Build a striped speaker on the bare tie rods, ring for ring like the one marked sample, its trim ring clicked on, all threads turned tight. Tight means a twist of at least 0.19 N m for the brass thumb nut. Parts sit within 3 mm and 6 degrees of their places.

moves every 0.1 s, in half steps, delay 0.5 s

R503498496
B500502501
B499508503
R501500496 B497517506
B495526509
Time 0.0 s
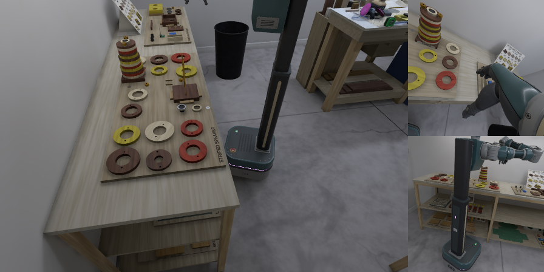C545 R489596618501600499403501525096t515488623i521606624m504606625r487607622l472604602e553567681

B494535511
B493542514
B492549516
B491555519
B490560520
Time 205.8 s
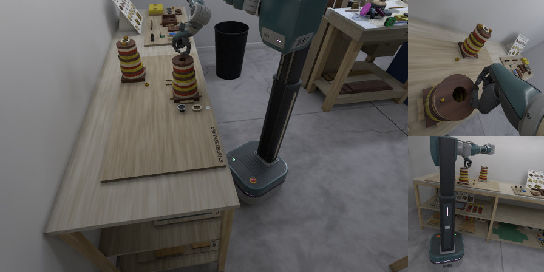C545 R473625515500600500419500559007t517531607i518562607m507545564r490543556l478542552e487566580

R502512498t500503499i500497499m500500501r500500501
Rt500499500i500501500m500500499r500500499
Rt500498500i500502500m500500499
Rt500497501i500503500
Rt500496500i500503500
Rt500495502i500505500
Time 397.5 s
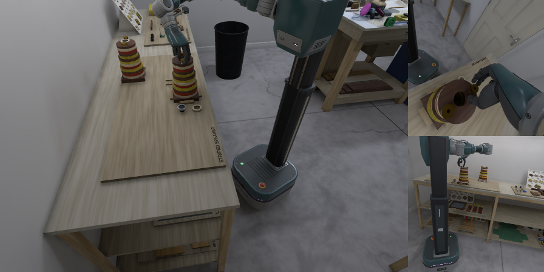C545 R475621495500600500566500425032t515523624i524570626m506570625r490540566l479539560e505566577

R502500500504428501500t500504500m500496500
R502500502502460500500t500503499i499496499m500499499
Rt501512496i498491497m500495497r500500498l500500498
R502502502502498502500t501515495i498490497m500494497r500500497
R502500500502504502500l501500497
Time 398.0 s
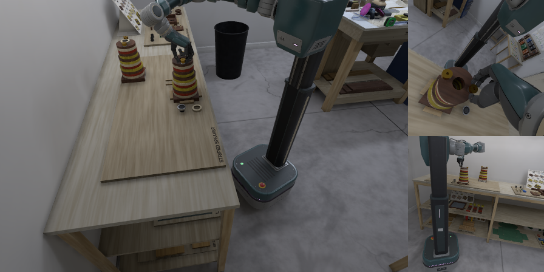C545 R475621494501600499599499517023t515527624i524565626m506566625r490540566l479539560e494564554

R502500500502526502500t503518494i499489496m499492497r500500497
R502500500500552500500t503516495i499490497m499493498r500500497l501501497
R504500501498582500500t503514496i498491497m500494498e515506549
R504500501498604502500t504516495i498491497m500493497r500500497l500500498
R504500503500614502500t504518494i498490497m500493497r500500497l500500498e534508584
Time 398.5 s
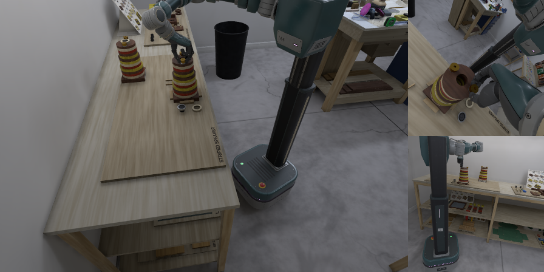C545 R475622495501600500591500541018t514530624i524563625m506563624r490540564l479539558e493563549

R504500503500616500500t504519494i498489497m500492497l500500498
R504498503498616500500r499501498l500501498
R504498503498616502500t505518494m500493497e561508594
R504500503498614502500t505516495i498490497l500501499
R504500503500612502500t504513496i498491497m500494498r500501499l500501499
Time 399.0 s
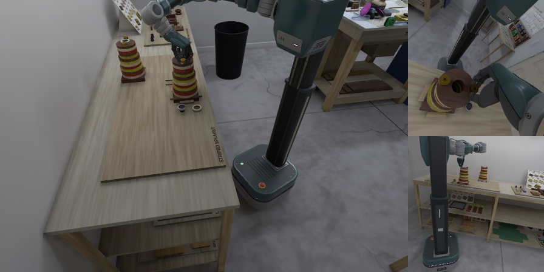C545 R475622495500600500597500477017t514531623i524562625m506562624r491540560l479540554e496564558

R504498503500604502500t504512496
R504498501498594502500r500501499
R504500501498586502500t504511497r500501499
R504500501500584502500
R504500501502584502500
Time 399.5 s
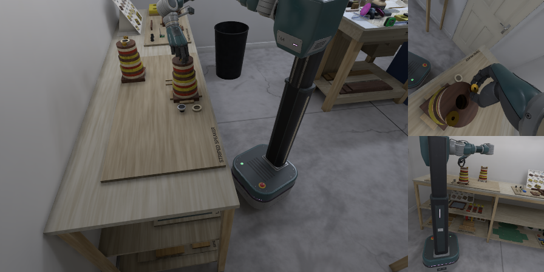C545 R475622495500600500530500405017t514532623i524563626m506563624r490541557l479541552e509567581

R504500501502586502500t502513496r500501499
R504500501500588502500e484486484
R504500499499590504500
R504500499500598502500
R503500496500608502500
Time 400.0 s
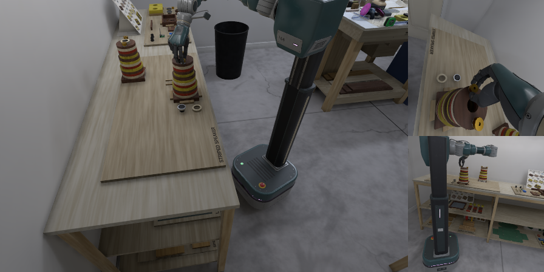C545 R475622496501600500451500413017t515531623i524564626m507563625r490542556l478542551e518570591

R503500496500614500500
R503500496500616500500
R503500496500616500500e443476393
R503500496502614500500e457458395
R502500498502598500500e475448409
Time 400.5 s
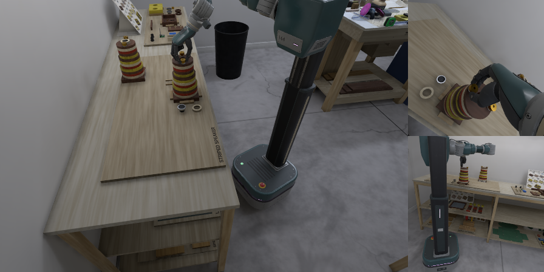C545 R475622495500600500402500478017t515531624i524563626m507563625r490543556l478542551e512566585

R502500498502578500500e488454433
R502498500500548500500t505515495
hold
hold
hold
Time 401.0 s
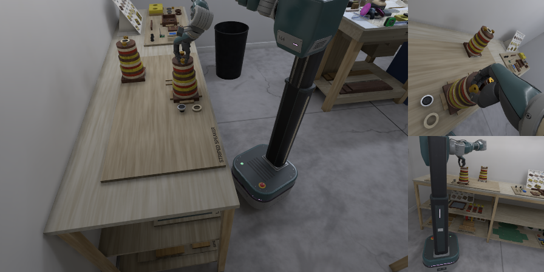C545 R475622495500600500431500572017t514531623i524562625m506562625r490543556l478542551e496559558

R502500498
Rt504516495m499494497
hold
Ri499491497
Rt504511497i499493498m500497499
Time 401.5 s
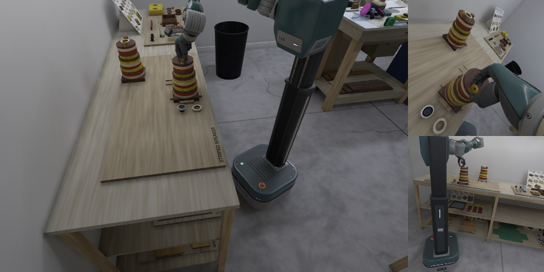C545 R475622495500600501454499589017t514530623i524562625m506562625r490543556l478542551e495553549

Rt504512497
Rt504515496i498492497m500495498
Rt504517495i498491497
Ri498490497m500494498
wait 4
Rt503515496i499491497m500495498
Rt502509498i499495499m500497499
Rt500502500i500499500m500499500
Rt500499500i500501500m500501500
Rt500499500i500502500m500502500
Rt501498500i500502500m500502500
Rt501498500i500503500m500503500
Rt501495500i500506500m500505500r500498502l500499501
Rr500499503l501497503
Rt500497500m501504500r500498507l500498505
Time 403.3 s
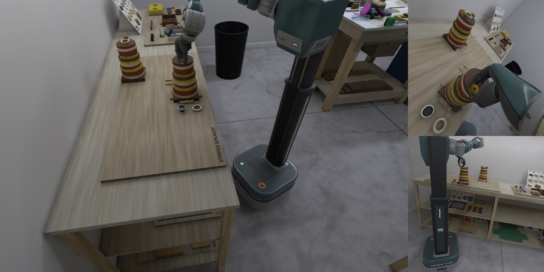C545 R475622495500600500454500589020t514529624i524563626m506563625r490543556l478542551e495553549

hold
Rl500500502
Rr500500502l501500502
R504498501500492500500r500500502
R504496501500468500500r500500502e509492520
R504496501500438500500r500500502l500500502
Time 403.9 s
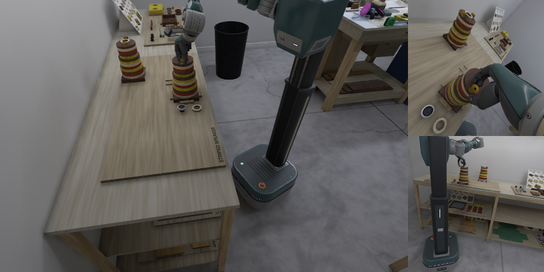C545 R475622495500600500454500589031t515524624i524570626m506569625r490541559l479539554e495553549

R504496501500410500500r500500502
R504498503502394500500l500500502e535514592
R502498502502386500500
R502498500500386500500
R502498500500390500500e567550611
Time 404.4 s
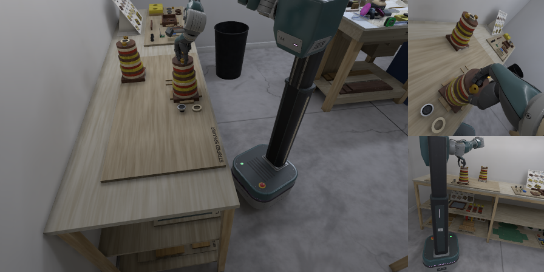C545 R475622495501600500446500584032t515523624i524570626m507570625r490540564l479539557e496552551

R504498501500396500500
R502498500500404500500
R500498500498410500500
R500498500498414500500
R502498500498416498500
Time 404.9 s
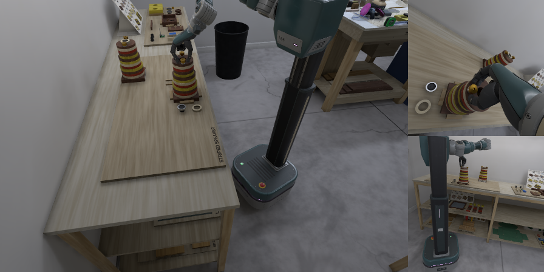C545 R475622495501600501400501506032t515523624i524570626m507570625r490540566l479539560e505557574

R502498498498418498500
R500498498498418498500
R500498498500416500500
R502498498500412500500e470496471
R503500496500402498500
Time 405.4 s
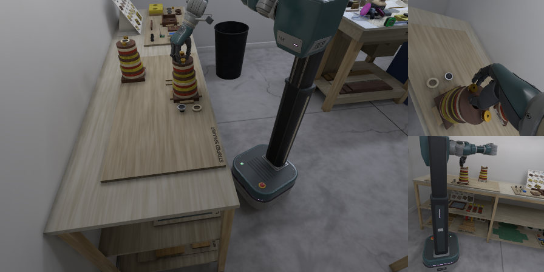C545 R475622496500600501431501428032t515523624i524570626m507570625r490540566l479539560e518567591

R503500496500392498500
R503498496498386500500
R505498497500384500500
R505498497502382498500
R503498496502382498500t500501501i500496500m500499501
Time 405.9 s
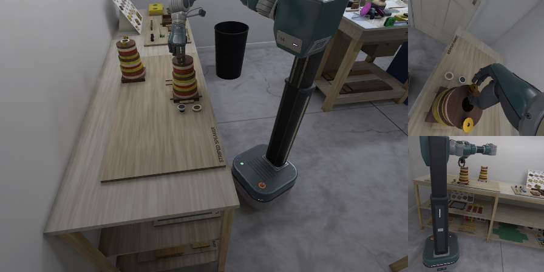C545 R475621496500600501499501400032t515523624i524570626m507570625r490540566l479539560e515567588

R502500498502384500500t500504501i500494500m500496501e457490407
R504500501502386500500t500505500i500494499
R504498501504404501500t500506500i500495500m500494500
R502500500504426501500t501505499i499497499m500498499e487494454
R502502500504456503500t501514496i499492498m499494497r500500498l500500498
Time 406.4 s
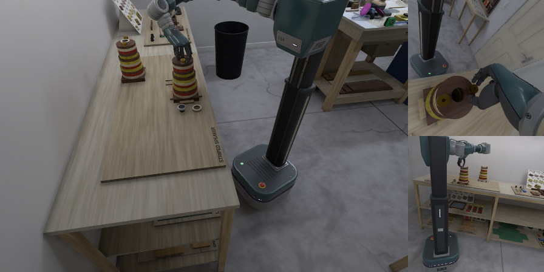C545 R475621495500600499585500447032t515523624i524570626m507570625r490540566l479539560e500565568

Rt502523492i498488496m499490495r500500497
Rt501517494i499490497m500493497l501500497
R504500501500502500500t501517495i498490497m500493498r500500497l501501497
R504500501500522500500t501516495m500494498r500500497
R504500501500550500500t501515495l500500498
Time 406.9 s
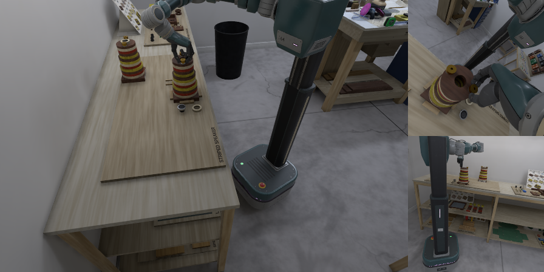C545 R475622495501600499594499534021t515529625i524564626m507565626r490540566l479539560e493563550

R504500501500580502500t501517494r500500497l500500498e512506542
R504500501500602502500t502515495i499492497m500495498l500500498
R504500501498612502500t502516495i499491497m500494498r500500497l500501498e532510582
R504500503498616500500t503518494l500501498
R504498503498616502500t504519494i498490497m500492497r499501498l500501498e551506592
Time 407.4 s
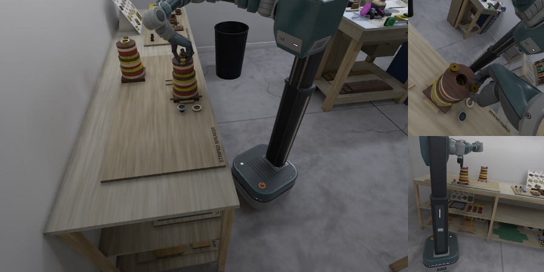C545 R475622495500600500593500536017t515531624i524563625m506563624r490540562l479540556e493563550

R504500503498616502500
R504500501498614502500t504518494l500501499
R502498502498612502500t504517494i498491497m499492497r500501499
R502498502500602502500
R502498500500592502500
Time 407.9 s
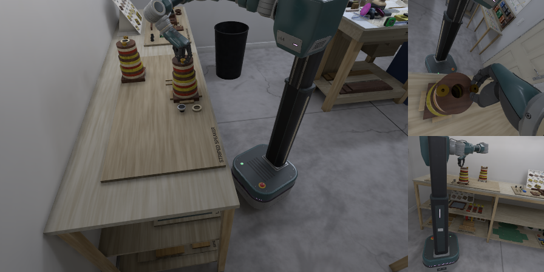C545 R475622495500600500586500450017t513531624i524562625m506563624r491540558l479541553e499565567

R502498500500586502500t503516495i498489497r500502499
R502498500499584504500
R502500500499584504500
R502500500500584502500e500494498
R502500500500588502500
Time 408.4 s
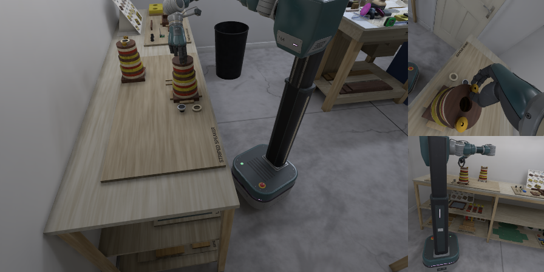C545 R475622496501600500504500400016t514532623i524563625m506564625r490542557l478542551e514569587

R502500498500590502500t501515495m500493497
R502500498500598500500t500514496m500494498
R502500498500608500500i498490497
R503500496500614502500m500495498
R503500496500616502500t501514496i499491497e433468395
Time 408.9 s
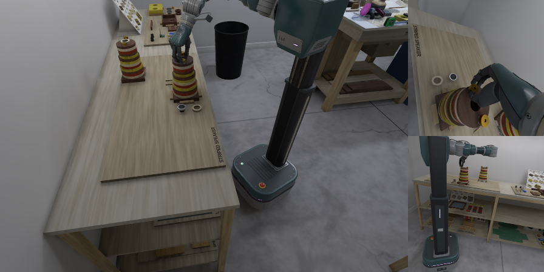C545 R475622496500600500433500425016t516532624i524564626m506563624r490543556l478542551e518570591

R502500498500616500500t502513496i499492498m500496498
R502500498502616500500i499493498e455462394
R502500498502600500500t503512496i499494498e473448409
R504498501502580500500e488450433
R504498501500550500500t504513496
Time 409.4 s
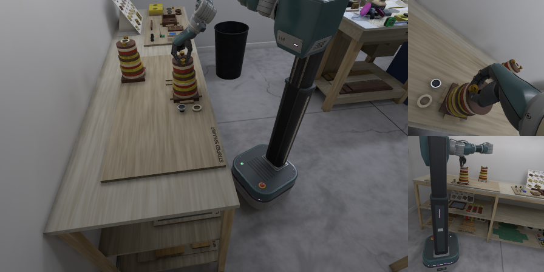C545 R475622495500600500400500507017t514531624i524562625m506563624r490543556l478542551e505564575

R504500501500522498500t504515496i498493498m500494498e498488486
Rt504512497i498494498m500496498
hold
Rt503513497m500496499
R502498500t501506499i500497499m500498500
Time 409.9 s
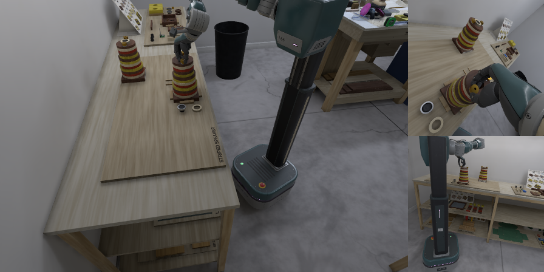C545 R475622495499600501446499584017t513531624i524562625m506563624r490543556l478542551e495554551

Rt499500500i501500500m500500501
Rt500499500i500501500m500501500
Rt500498500i500502500m500502500
Rt500498500i499503500m500503500
Rt500497500i500504500m500504500
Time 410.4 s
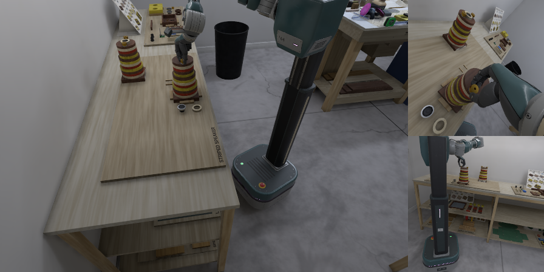C545 R475622495500600501454500589018t514530624i524562625m506563625r490543556l478542551e495552549

Rt501495500i500506500m500504500r500498504l501498502
Rt501497500m500503500r500499503l500499503
Rt501498500m500502500r500498507l501498506
Rr500500504l500499505
Rm500501500r500499503l500499502
Rr500500502l500500502
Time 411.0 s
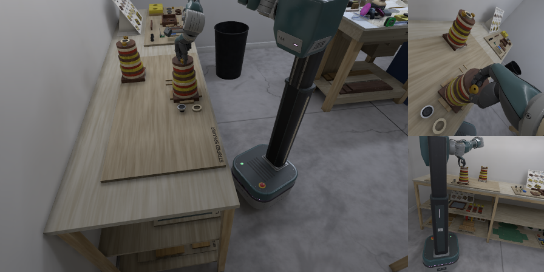C545 R475622495501600501454500589026t513526624i524566625m506567625r490543556l478542551e495552549

R504498499500482500500t501500500r500500502
R504498499500456500500r500500502
R504498501500426500500r500500502l500500501
R504498503500402500500l500500501e530506581
R504498503500390500500r500499501
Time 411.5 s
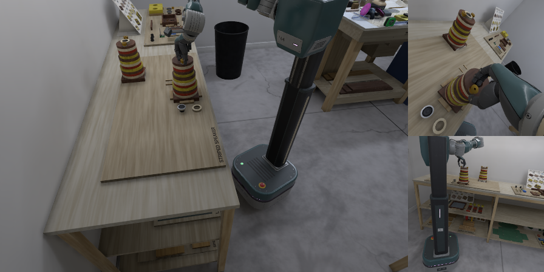C545 R475622495501600501454500589032t514524624i524570625m506570625r490541563l478539557e495552549

R506498503500386500500r500499501
R504498503500388500500e564544615
R502498502500392500500
R502498500500398500500
R502498498500406500500
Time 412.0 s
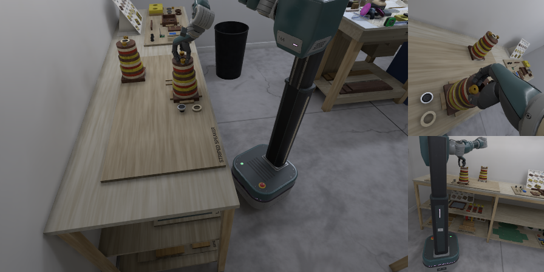C545 R475622495500600501412500548032t515524624i524570625m506570625r490541565l478539559e498553560

R500498498498412500500
R500498500498416498500
R502498500498416498500
R502498500498416500500
R502498498498416500500
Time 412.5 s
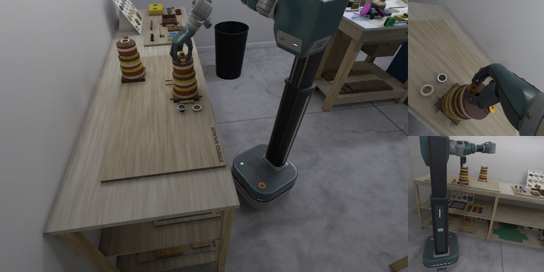C545 R475622496500600501411501454032t515524624i524570625m506570625r490540566l478539559e513563585

R502498498500416500500
R503500496500410498500e463496464
R503500496500398498500
R503500496500388498500
R503498496500384500500
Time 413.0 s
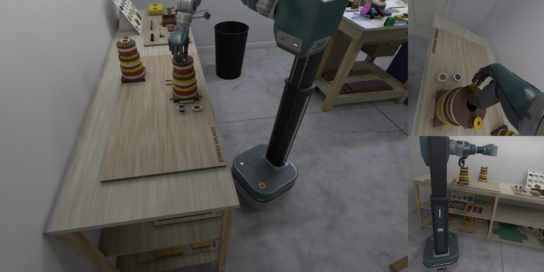C545 R475622496500600500468500405032t515524624i524570625m506570625r490540566l478539559e518568591

R503498496500384500500
R505498497500384500500
R504500499502384500500t500504500i500496500m500496500e453488406
R504500499504384501500
R502498498504392501500t500504500i500495500m500496500
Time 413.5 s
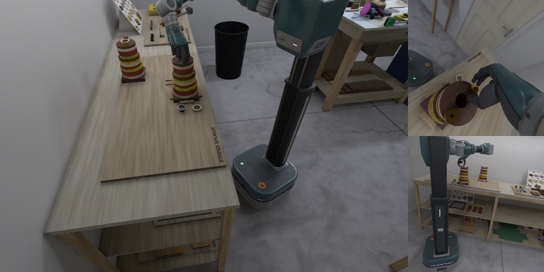C545 R475622496500600500554500416032t515524624i524570625m506570625r490540566l478539559e508566580

R502500500504410501500t500504500i500495500m500496500e482492443
R502500500504438501500m500496500
R502500500504468503500i499499500m500499500
Rt501515496i498493498m500495498r500500498l501500499
Rt502526490i498487495m500490495r500500497l501500497
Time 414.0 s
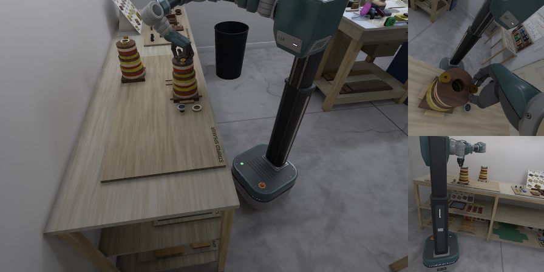C545 R475622495500600498600500504025t515527624i524567625m506567625r490540566l478539559e495564557

R502500500500510500500t503527489i498486495m500488495
R504500501500532500500t503525490i498485495m500487495r500500497
R504500503500558500500t503523491i498486496r500500497l501500498
R504500503500584502500t503522492i498487496m499488496l501500498e517504551
R504500501500602502500r500500497l500500498
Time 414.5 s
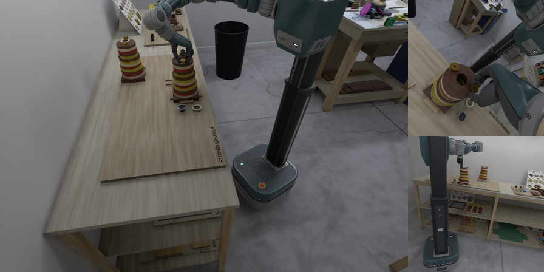C545 R475622495500600500591500541018t515531624i523564625m506564625r490540565l479539559e493563549

R504500503498610502500t505519493i498490497m499491496r500500497l500500498
R504500503498610500500t505516495i498492498m500493497l500500498e542510587
R504500503498610500500t505513496i498493498m500494498r500501498l500501498
R504500503500610502500t505512497
R504500503500612502500t505511497i498493498m500494498r499501498l500501499
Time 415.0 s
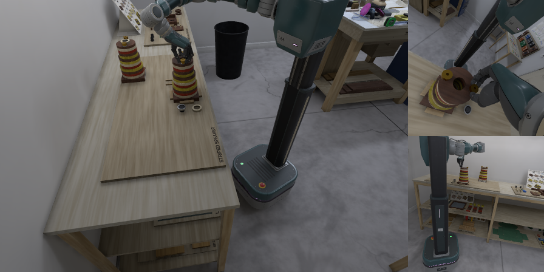C545 R475622495500600500600500494016t513532624i525563625m506563625r490540561l479540555e494564555

R504500503498608502500r499501499l500501499
R504500503498600502500e556508561
R504500503500594502500t505512497r500502499l500501499
R504500501500590502500t505513496i498491497m500493497
R504498501499588504500
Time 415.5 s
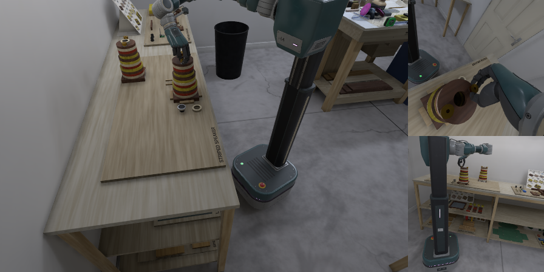C545 R475622495500600501550501413017t514531624i524563625m506563625r491541558l479540552e505567577

R502498500499586504500
R502498498500586502500t506514496i498490497m500492497
R502500498500586502500t506516495i498489497m500491497
R502500498500578502500m500492497
R502498498500568502500e472482472
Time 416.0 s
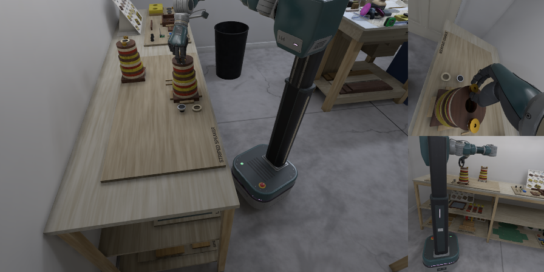C545 R475622496501600500466500406017t514532624i524564625m506563625r490542556l478542551e517569590

R502498498500546502500t506515495i498490497m499493497
Rt506514496i498491497
R502498500500506500500t507513496i498493497m499494497
Ri498493498m500495498
Rt506514496i498492498
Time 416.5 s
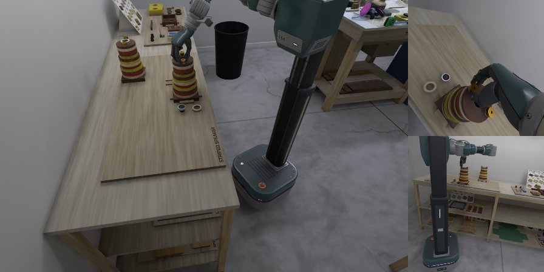C545 R475622496500600500412500453016t514532624i524563625m506563625r490543556l478542551e515569589

Rt506517494i498490497m500494497
R502500498500508500500t505517495
R502500498500520500500t505516495i498491497m500494498
R502498498500536500500t505515495
R502500498500548500500
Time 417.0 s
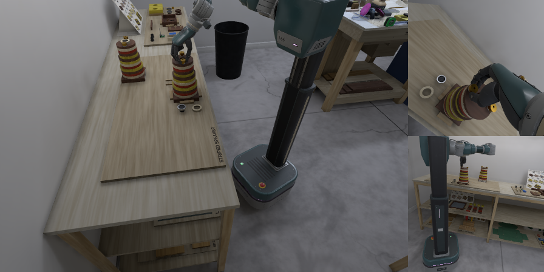C545 R475622495500600500406500466017t515531624i524563625m506562624r490543556l478542551e512567585

R502500498500546502500
R502500498500538502500
R504498499500524500500
hold
hold
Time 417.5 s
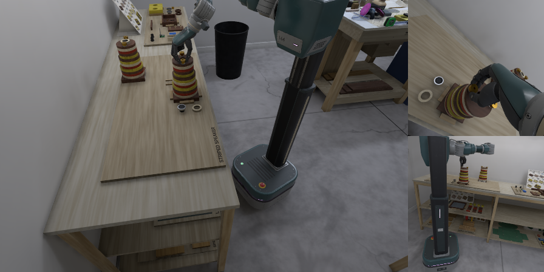C545 R475622495500600500401500484017t515531624i524563625m506562625r490543556l478542551e510566582

R502498500500514500500e494488487
R502500498500528500500
R502500498502544500500t507515496i498493498
R502500498500552500500
R502500498500548500500
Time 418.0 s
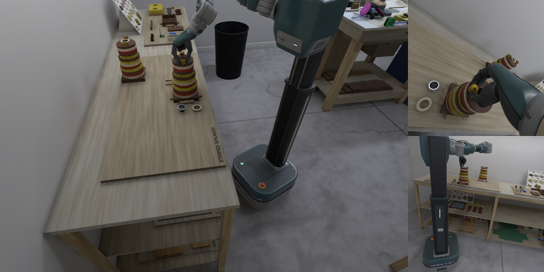C545 R475622495500600500400500507017t514531624i524562625m506562625r490543556l478542551e505564575

R504498499500538500500
R504498499500522500500
Rt508514496i498494498m500494498
Rt508513496
hold
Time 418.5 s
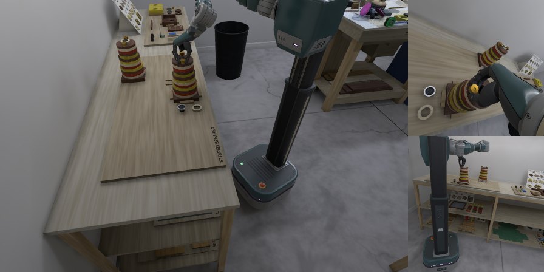C545 R475622495500600500408500539017t514530624i524562625m506562625r490543556l478542551e500561567

R502500500502504500500t507512496i499494498m500495497
R502500500500516500500t507513496
R502500498500534500500t506514496m500494498e490492474
R504500499500552500500t507518494i498492497m500492497e487472454
R502498498500564502500t507521493i498491497m499491497e488458446
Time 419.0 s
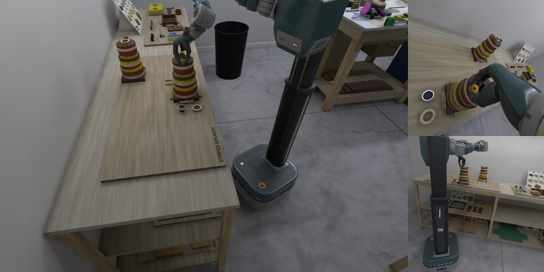C545 R475622495500600500414500550017t515531624i524563625m506563625r490543556l478542551e498561563

R502498498500560502500
R502498500500546500500e495482467
R502498500500526500500t508520493
Rt508519494
Rt508518494
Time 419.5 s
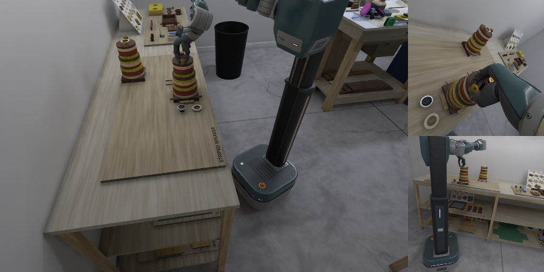C545 R475623495500600500431500572017t515531624i524562625m506563625r490543556l478542551e496558557

hold
Rt506513496i498494498m500494497
Rt502504499i499498499m500498499
Rt500499500i500501500m500501500
R504498501t500499500m500501500
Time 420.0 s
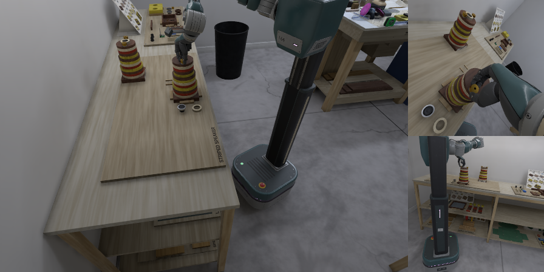C545 R475622494500600500453500588017t515531624i524562625m505563625r490543556l478542551e495553550

Rt501499500i500502500m500502500
Rt501499500i500503500m500503500
Rt501497500i500505500m500504500
Rt501496500i500503500
Rt501497500
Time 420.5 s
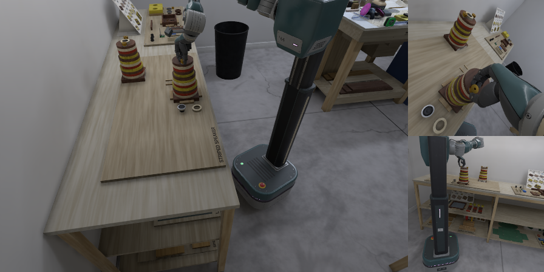C545 R475622495500600500453500588020t514529624i524563625m505564625r490543556l478542551e495553550

Ri500501500r500499502l500498504
Rm501501500r500498506l500499503
Ri499501500r500500505l501498506
R502498498500498500500r500499503
R504498499500480500500r500500502l500500503
R504498501500456500500r500500502l500500502
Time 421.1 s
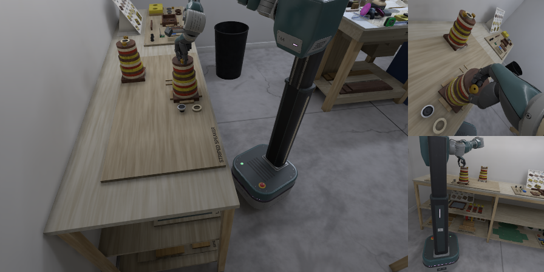C545 R475622495500600500453500588028t515525624i524568625m505568625r490543556l478542551e495553550

R504498503502432500500r500500502l500500502e517498549
R504498503502418500500t500502500i500499500m500498500r500499504l501499502
R504498501500426500500t500504500i500497500m500496500r500499503
R502500500500442500500t500504500
R502500498500468500500t500504500i500497500m500496500
